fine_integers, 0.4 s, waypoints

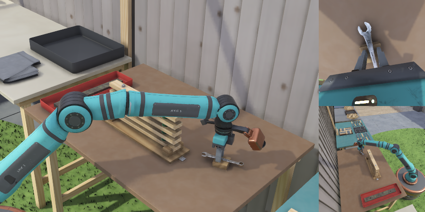R 678 -738 35, 0 0 -100, 99 16 0, 29. Camera -587 -1222 1052, 73 45 -51, 54 -84 3
67788,-73827,3467,-20378,-23902,-54,2926

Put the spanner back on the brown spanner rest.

63799,-72954,17622,-20386,-23910,-68,2926
